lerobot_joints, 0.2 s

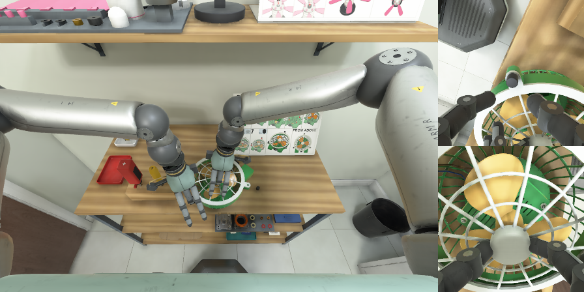R joints 101 15 -116 104 -56 8 -2, 464 6 121, -4 17 -98, -100 -1 4, 32, tips 0 -26 143, 23 77 145, 0 24 146, -23 78 145. L joints 96 37 -103 129 -72 -1 22, 378 99 150, -4 -14 -99, 94 34 -8, 30, tips 0 25 144, 23 -102 129, 0 -23 146, -23 -102 129. Torso joints 773. Base. Head 0 50. Camera 130 0 695, 64 0 -77, 0 -100 0
{"right_j1.pos": 101.0, "right_j2.pos": 15.1, "right_j3.pos": -115.7, "right_j4.pos": 103.5, "right_j5.pos": -55.7, "right_j6.pos": 7.7, "right_j7.pos": -1.9, "right_grip.pos": 26, "right_thumb_x.pos": 0.0, "right_thumb_y.pos": -26.2, "right_thumb_z.pos": 143.3, "right_index_x.pos": 23.0, "right_index_y.pos": 77.1, "right_index_z.pos": 145.0, "right_middle_x.pos": 0.0, "right_middle_y.pos": 23.7, "right_middle_z.pos": 145.8, "right_ring_x.pos": -23.0, "right_ring_y.pos": 77.6, "right_ring_z.pos": 145.2, "left_j1.pos": 95.7, "left_j2.pos": 36.5, "left_j3.pos": -103.2, "left_j4.pos": 128.8, "left_j5.pos": -71.6, "left_j6.pos": -0.6, "left_j7.pos": 21.7, "left_grip.pos": 24, "left_thumb_x.pos": 0.0, "left_thumb_y.pos": 24.9, "left_thumb_z.pos": 144.5, "left_index_x.pos": 23.0, "left_index_y.pos": -102.2, "left_index_z.pos": 129.1, "left_middle_x.pos": 0.0, "left_middle_y.pos": -22.9, "left_middle_z.pos": 146.1, "left_ring_x.pos": -23.0, "left_ring_y.pos": -102.5, "left_ring_z.pos": 129.1, "t1.pos": 773.2, "forward.pos": 0.0, "left.pos": 0.0, "turn_left.pos": 0.0, "pan.pos": 0.1, "tilt.pos": 50.1}

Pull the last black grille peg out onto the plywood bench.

{"right_j1.pos": 100.1, "right_j2.pos": 14.7, "right_j3.pos": -116.2, "right_j4.pos": 103.0, "right_j5.pos": -55.3, "right_j6.pos": 7.0, "right_j7.pos": -1.8, "right_grip.pos": 14, "right_thumb_x.pos": 0.0, "right_thumb_y.pos": 4.8, "right_thumb_z.pos": 129.9, "right_index_x.pos": 23.0, "right_index_y.pos": 76.4, "right_index_z.pos": 145.8, "right_middle_x.pos": 0.0, "right_middle_y.pos": -23.9, "right_middle_z.pos": 118.0, "right_ring_x.pos": -23.0, "right_ring_y.pos": 78.0, "right_ring_z.pos": 145.2, "left_j1.pos": 95.7, "left_j2.pos": 36.4, "left_j3.pos": -103.2, "left_j4.pos": 128.6, "left_j5.pos": -71.6, "left_j6.pos": -0.4, "left_j7.pos": 21.6, "left_grip.pos": 24, "left_thumb_x.pos": 0.0, "left_thumb_y.pos": 25.0, "left_thumb_z.pos": 144.4, "left_index_x.pos": 23.0, "left_index_y.pos": -102.0, "left_index_z.pos": 129.5, "left_middle_x.pos": 0.0, "left_middle_y.pos": -22.8, "left_middle_z.pos": 146.1, "left_ring_x.pos": -23.0, "left_ring_y.pos": -102.4, "left_ring_z.pos": 129.6, "t1.pos": 772.5, "forward.pos": 0.0, "left.pos": 0.1, "turn_left.pos": 0.0, "pan.pos": 0.1, "tilt.pos": 50.0}
